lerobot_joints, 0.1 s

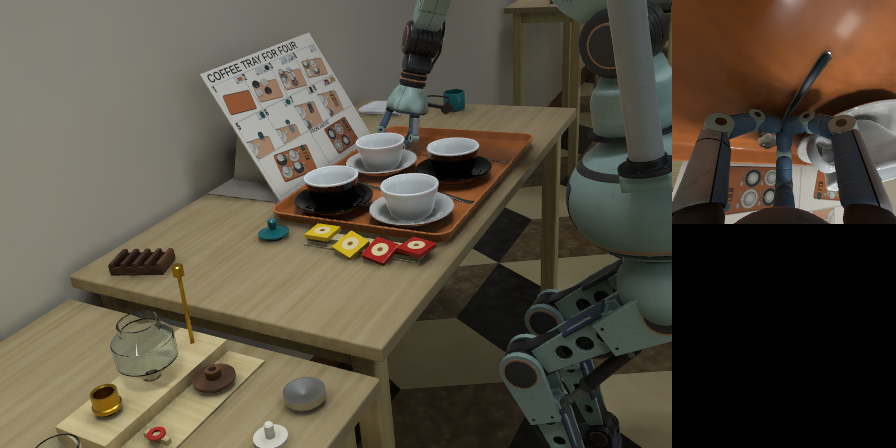R joints 14 28 116 46 26 -141, 442 -46 774, 18 24 -95, 5 97 25, 2, tips 0 -11 132, 6 4 132, -6 4 133. Torso joints 190. Base. Camera -246 1337 1305, 49 -77 -41, -86 -49 -11
{"j1.pos": 13.9, "j2.pos": 27.7, "j3.pos": 115.7, "j4.pos": 45.8, "j5.pos": 26.4, "j6.pos": -141.0, "grip.pos": 1, "thumb_x.pos": 0.0, "thumb_y.pos": -11.5, "thumb_z.pos": 132.2, "index_x.pos": 6.3, "index_y.pos": 4.0, "index_z.pos": 132.3, "middle_x.pos": -6.5, "middle_y.pos": 3.8, "middle_z.pos": 132.6, "t1.pos": 190.5, "forward.pos": 0.0, "left.pos": 0.0, "turn_left.pos": 0.0}

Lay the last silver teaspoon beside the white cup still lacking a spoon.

{"j1.pos": 13.9, "j2.pos": 27.9, "j3.pos": 115.6, "j4.pos": 45.8, "j5.pos": 26.5, "j6.pos": -141.0, "grip.pos": 0, "thumb_x.pos": 0.0, "thumb_y.pos": -11.0, "thumb_z.pos": 131.7, "index_x.pos": 6.8, "index_y.pos": 4.0, "index_z.pos": 130.8, "middle_x.pos": -6.5, "middle_y.pos": 3.8, "middle_z.pos": 131.1, "t1.pos": 190.4, "forward.pos": 0.0, "left.pos": 0.1, "turn_left.pos": 0.0}
